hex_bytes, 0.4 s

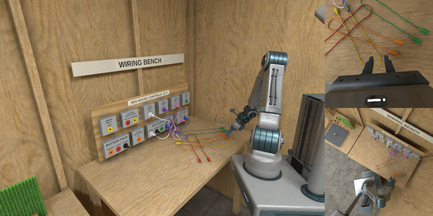R 435 580 1150, -45 82 35, 62 0 79, 31. Base. Camera 658, -2 31 95, 100 5 0

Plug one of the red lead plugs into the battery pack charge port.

7807FE8907FC7EF803B88800800800
